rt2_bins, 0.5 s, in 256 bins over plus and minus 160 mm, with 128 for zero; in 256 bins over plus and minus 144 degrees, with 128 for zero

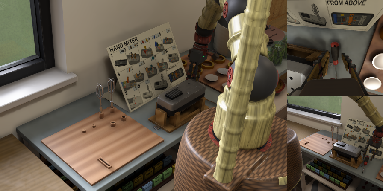R 521 -502 56, -3 17 -98, 13 -98 -17, 48. Base. Camera -334 888 1038, 53 -64 -55, -75 -66 5

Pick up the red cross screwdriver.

0 128 131 109 128 128 128 163 128 128 128
